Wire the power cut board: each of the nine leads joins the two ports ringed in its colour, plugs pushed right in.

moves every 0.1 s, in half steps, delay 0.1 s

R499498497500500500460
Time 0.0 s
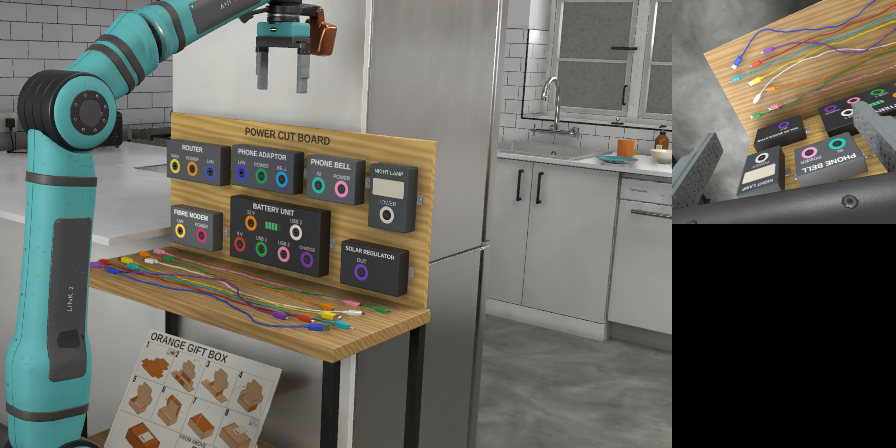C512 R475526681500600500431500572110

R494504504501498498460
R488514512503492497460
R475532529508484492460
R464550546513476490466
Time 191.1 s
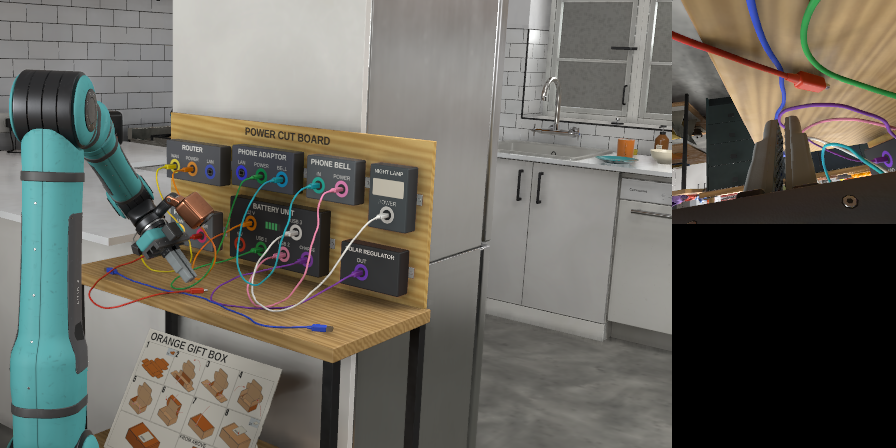C512 R428629701563571469544500590005

hold
R500498500501492498500
R501500503500482496500
R502500505498470495500
R501502509499464493500
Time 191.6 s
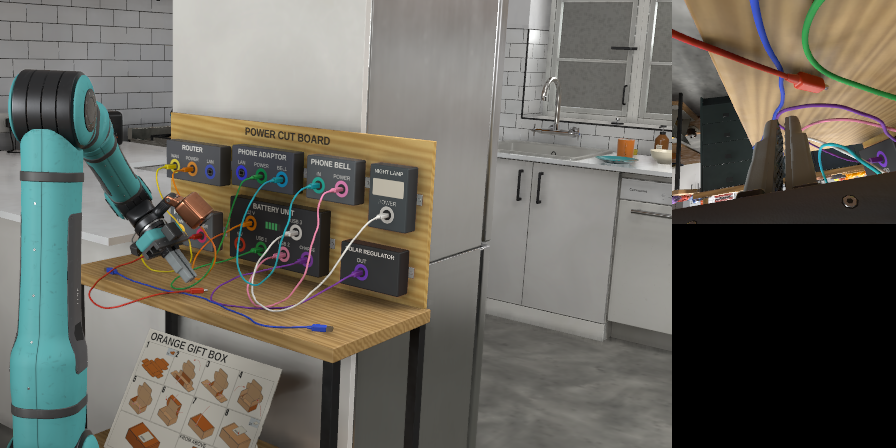C512 R428629701565570471540500592005

R502502510499460493500
R503504508499460491500
R503502508499460491500
R501502507500460494500
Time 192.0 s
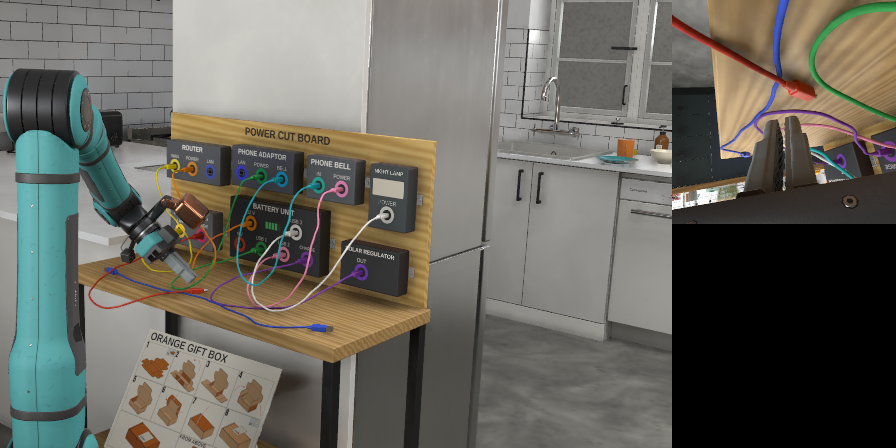C512 R429630703575566489514500599005

R501502507500460494500
R501502507502460494500
R501504507501460492500
R501502507503460493500
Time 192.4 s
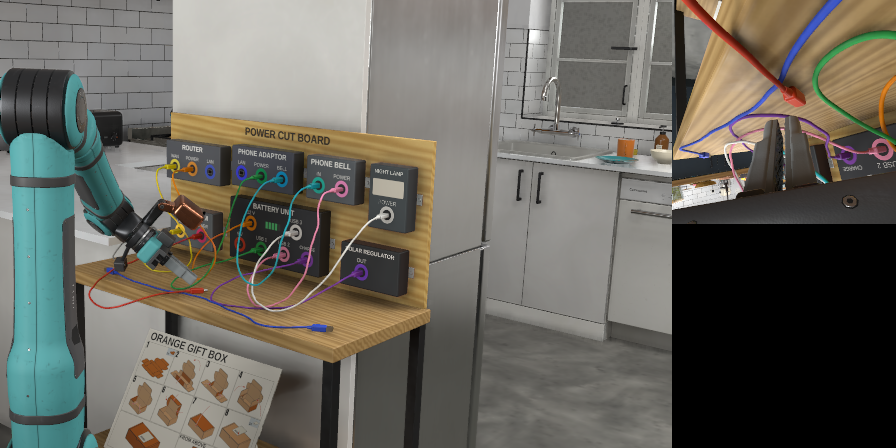C512 R429631705578563509489500599005

R501502509503460493500
R501502507503462493500
R501502507502466494500
R500502504504472495520
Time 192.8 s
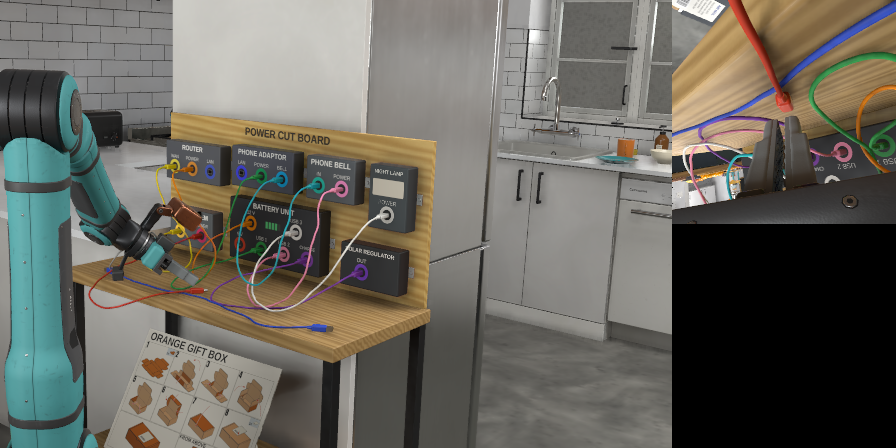C512 R429632707576558528465500594005

R500500500503482497500
hold
hold
R500500500
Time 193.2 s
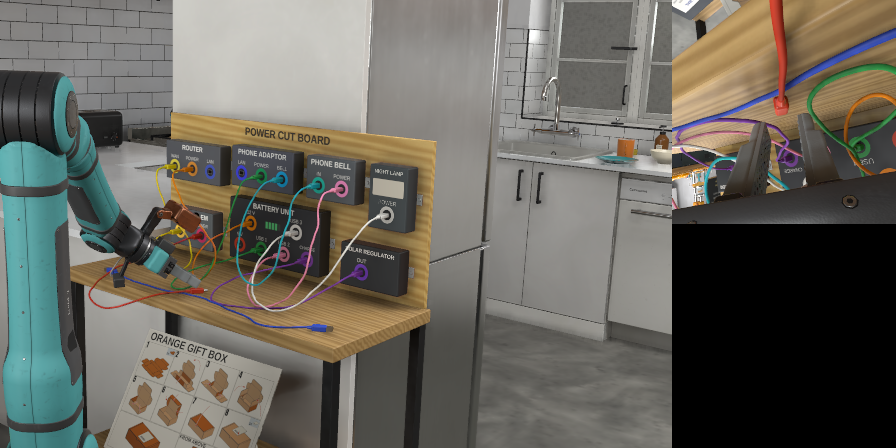C512 R429633707574557537455500589025

R500504500
R503510499
R503512499
R504512500
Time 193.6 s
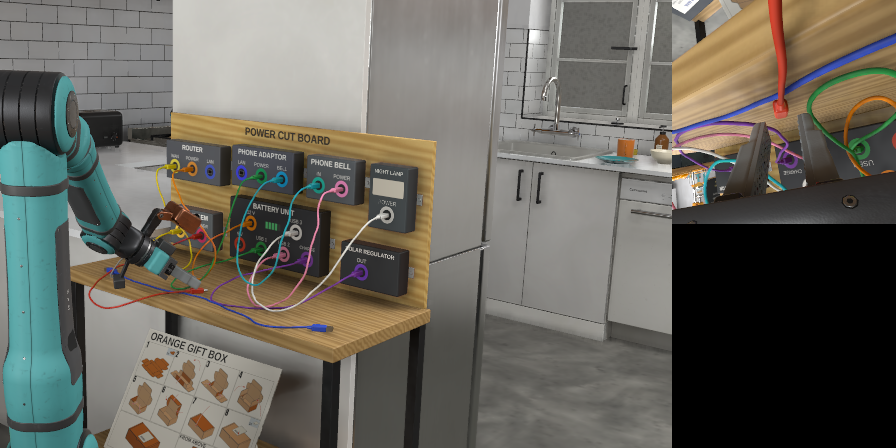C512 R430634708574557537455500589025

R502508501
hold
hold
hold
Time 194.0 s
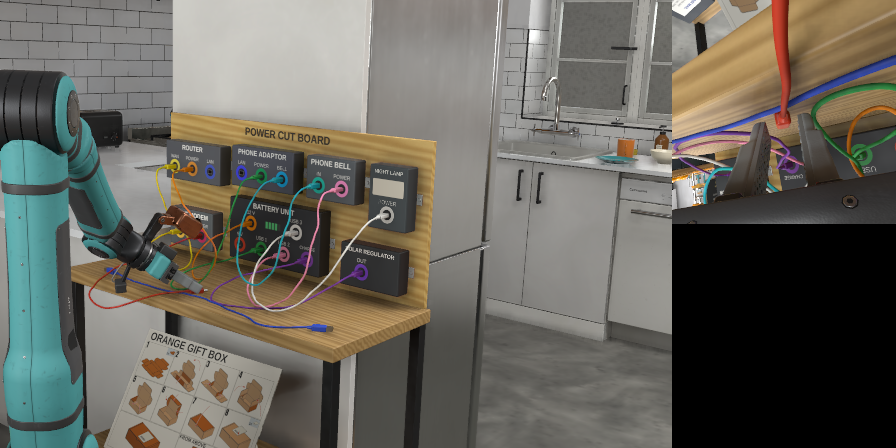C512 R430636708574557537455500589025

R499496497500500500476
hold
hold
R501498498
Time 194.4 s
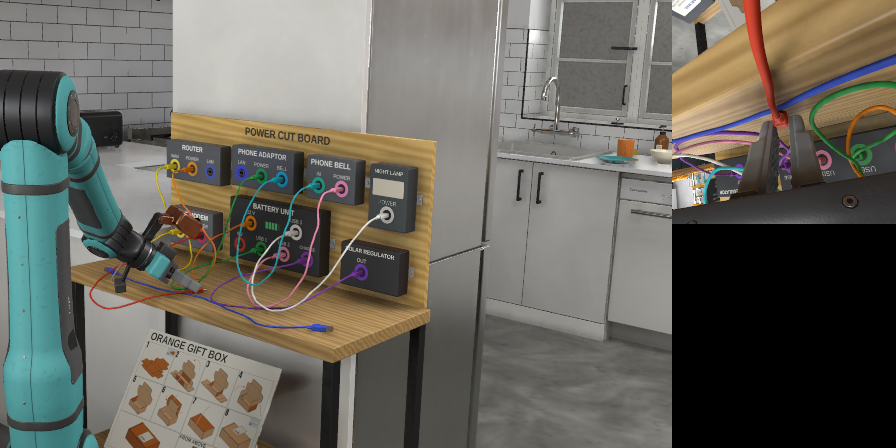C512 R430636708574557537455500589010

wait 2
R497480497
R491460496
R484426498500496500500
R480402502503494499500
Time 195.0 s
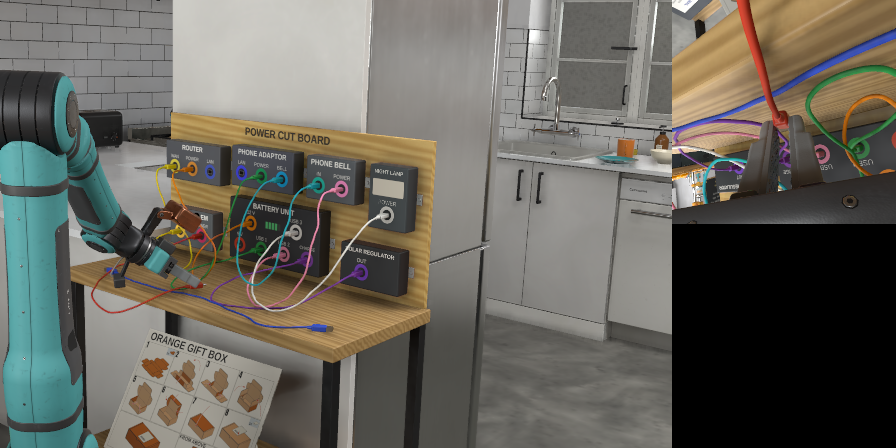C512 R429630708573557537454500589010

R477380508503490497500
R476374512503488497500
R476372520502484496500
R479374530502482496500
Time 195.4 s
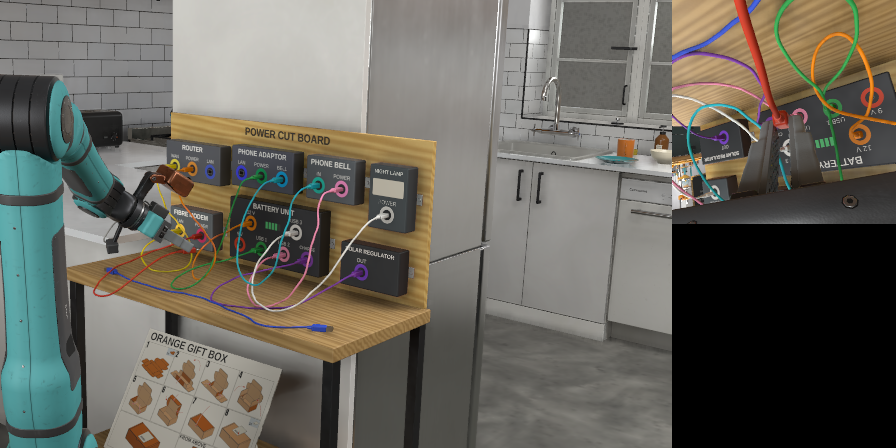C512 R424608710571555544448500585010

R486382548502476496500
R495396565503470497500
R511434587503464499500
R524478599502462501500
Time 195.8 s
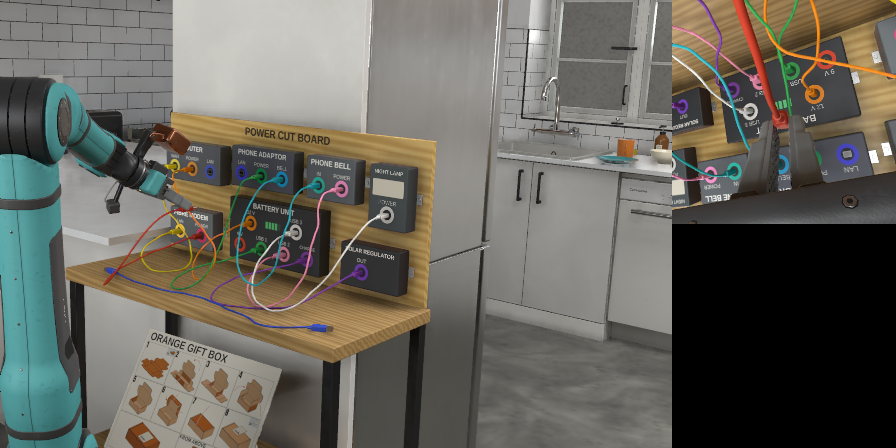C512 R423589722563554556434500575010

R535532599500470500500
R538570585500478500500
R539598573499486502500
R539606562498492504500
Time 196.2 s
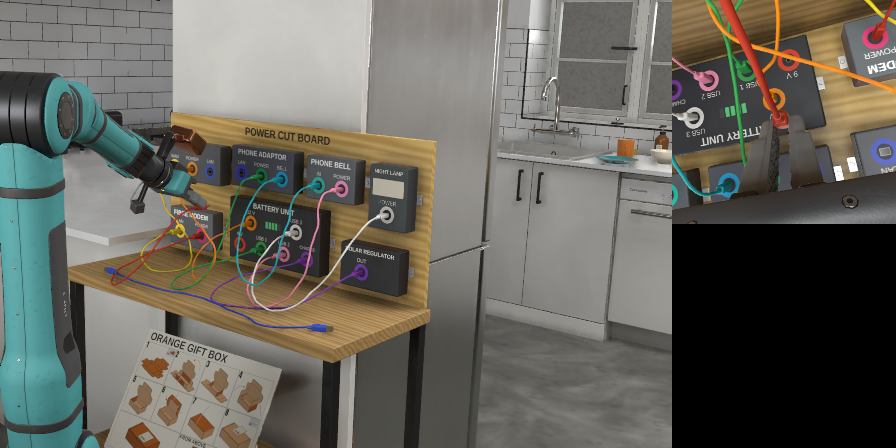C512 R430599739553555564423500564010

R536606554498494504500
R533600546
R525580534497498501500
R517556522
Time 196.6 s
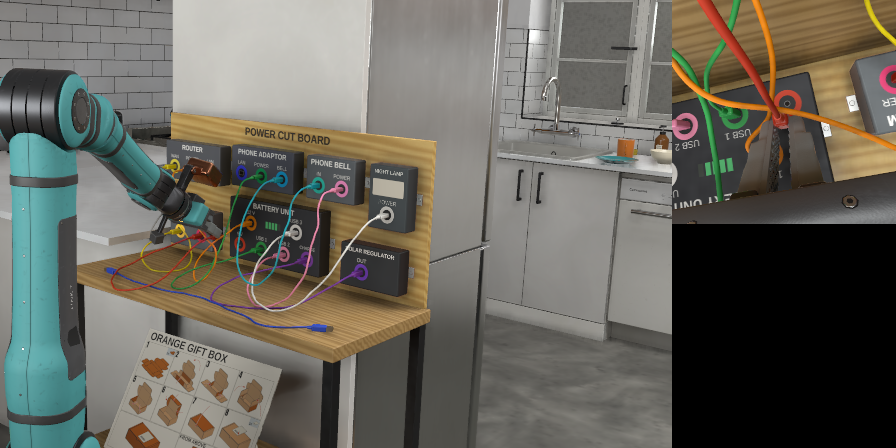C512 R436617748551556565421500562010

R509528510
hold
hold
hold
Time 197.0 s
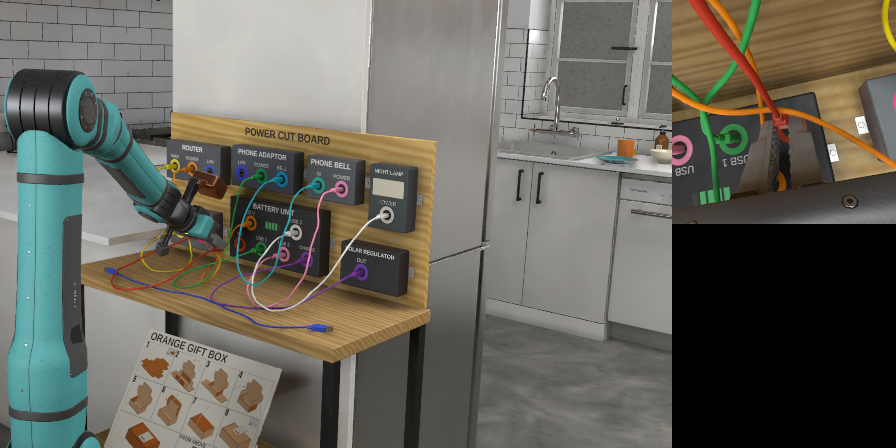C512 R437621750551557565421500562010

R509498510
R519498523
R528498536
R530498536
R526496530503498499500
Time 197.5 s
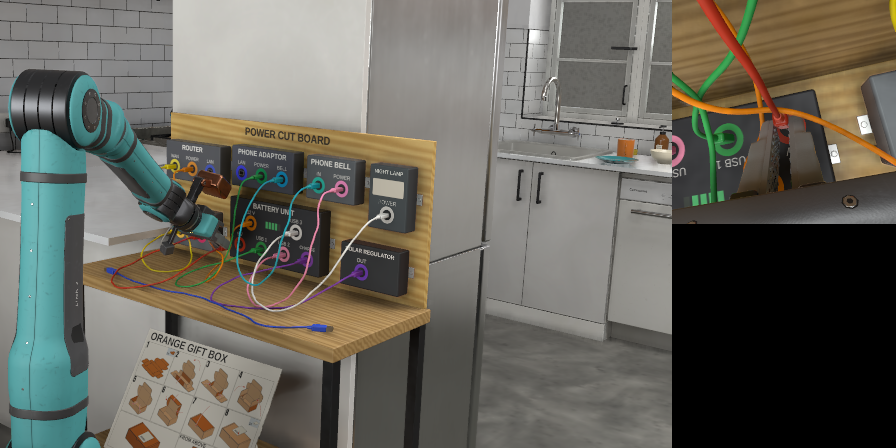C512 R441622754551557565421500562010

R519496523
R515496517
R514498514
R515500517
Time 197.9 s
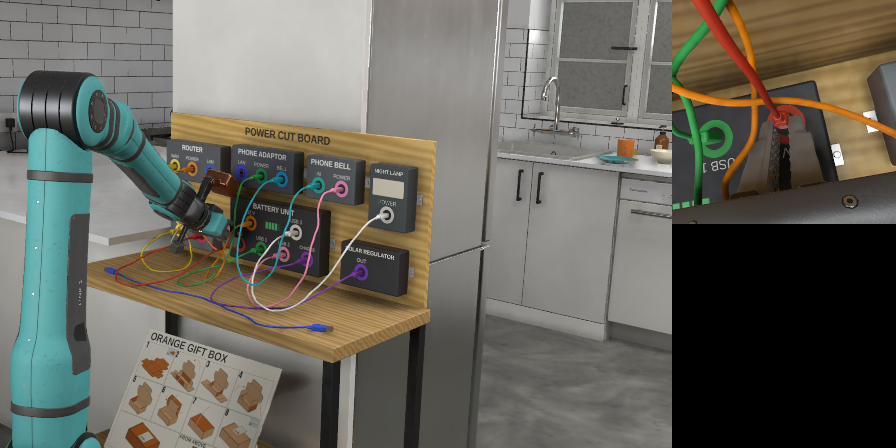C512 R444621759550556565421500561010

R515504517
hold
R511504511
hold
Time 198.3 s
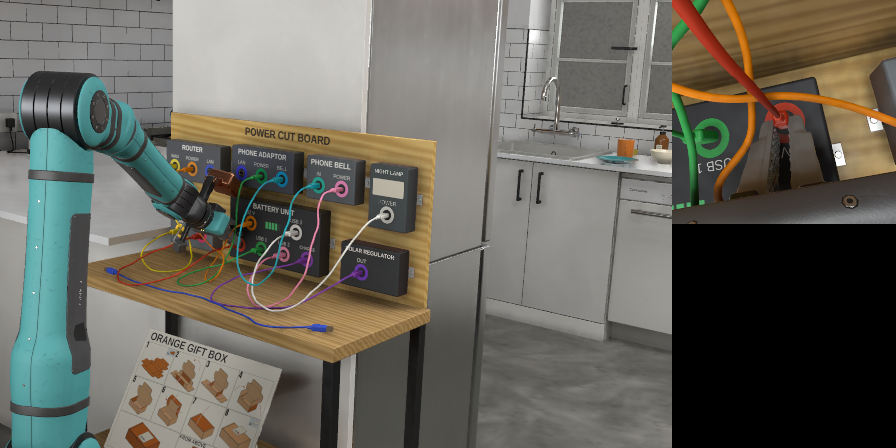C512 R445621760550557565421500561010

hold
R505500504
R501498498500500500514
R499498497
hold
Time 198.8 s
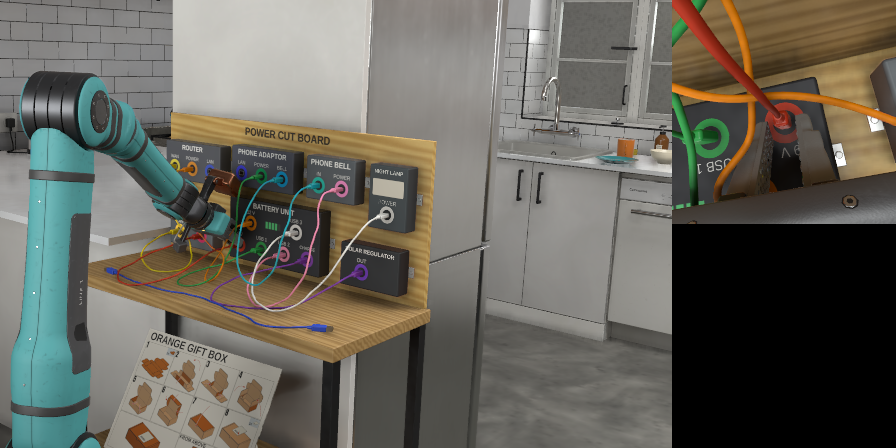C512 R446622760551557565421500561024

hold
R497492492
R493486486
R484474476
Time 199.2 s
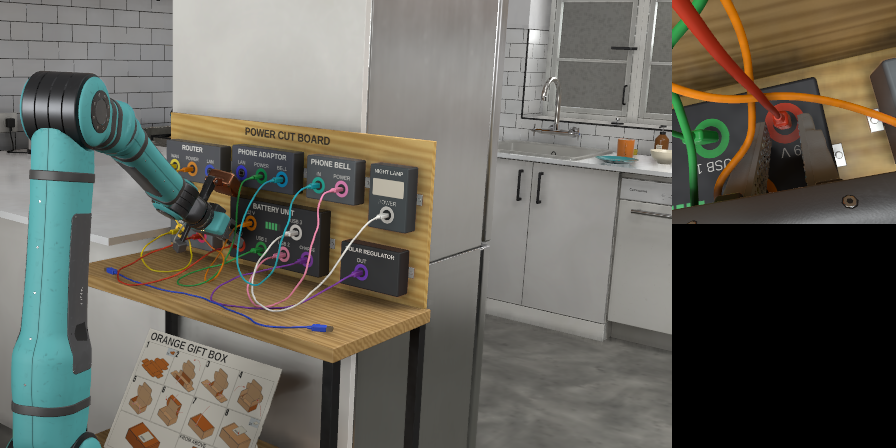C512 R445621759551557565421500561024

R472452464500498500500
R464430457499496502500
R463404463497492503500
R468390474496486505500
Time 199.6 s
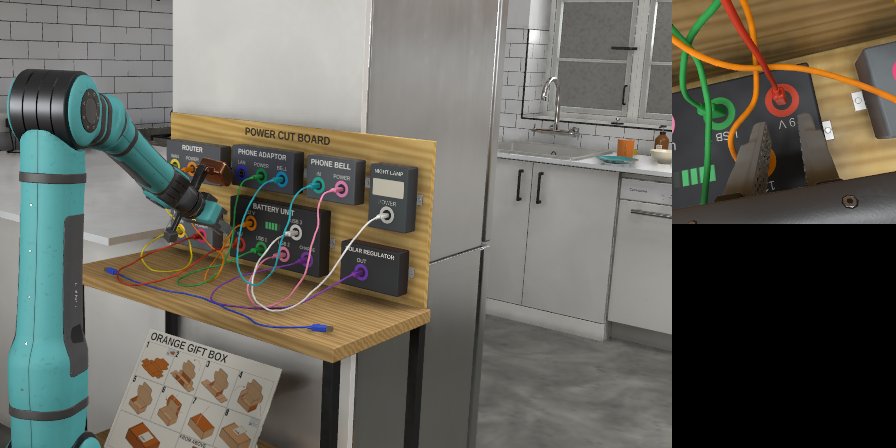C512 R439610753549557566420500559024

R462388482493478506500
R453392483493470506500
R439408479492464503500
R430426475495460502500
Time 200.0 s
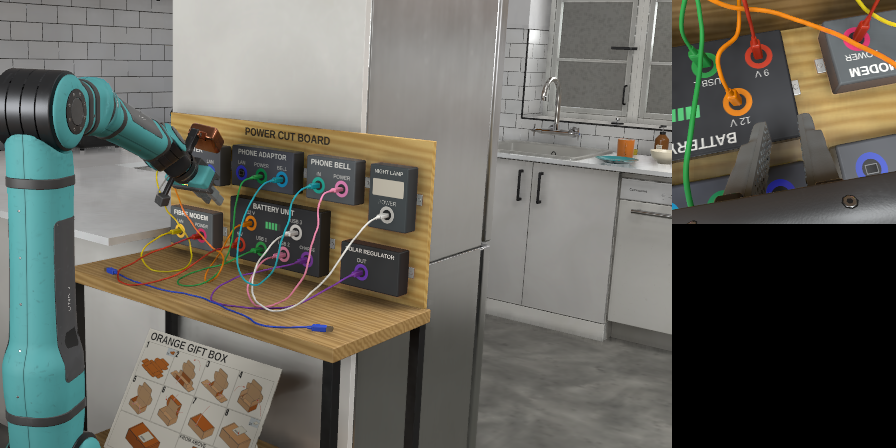C512 R431591750535562570411500545024

R424446475495458502500
R424464475497456501500
R424480475497456501500
R422490474497456501500
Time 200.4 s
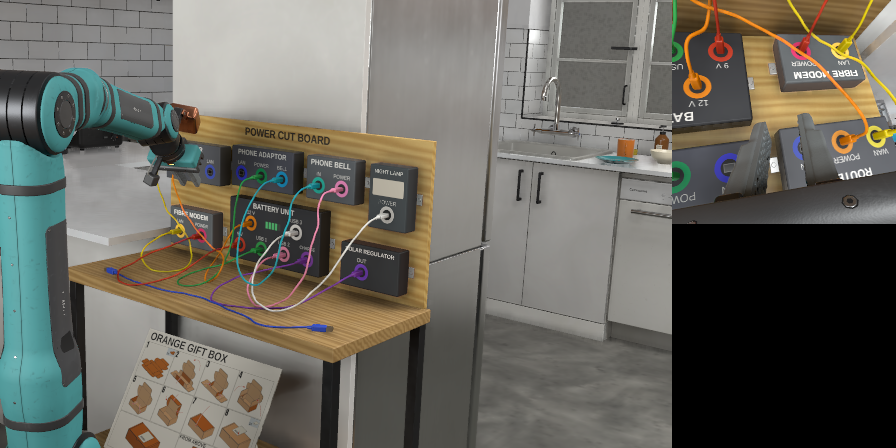C512 R417583746515564575402500520024

R420500473497456501500
R420506473497456501500
R422516474499456502500
R425520473499456502500
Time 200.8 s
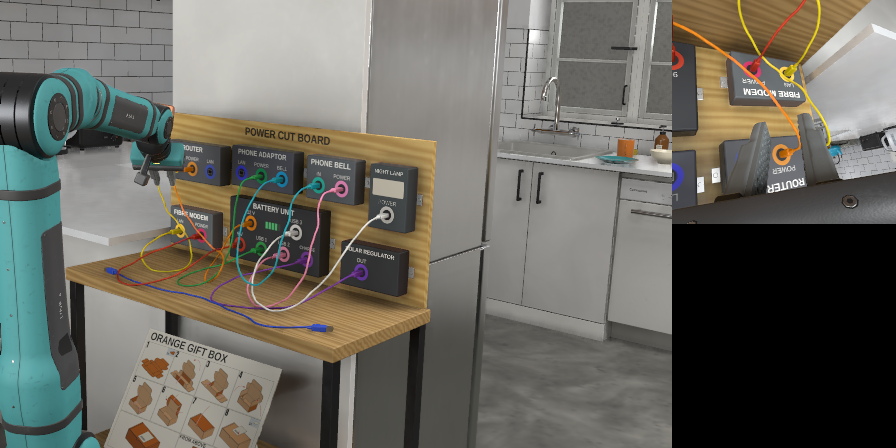C512 R402584741494565576400500492024

R426530474498456499500
R429538473496456498500
R431550473496456498500
R435560473496458500500
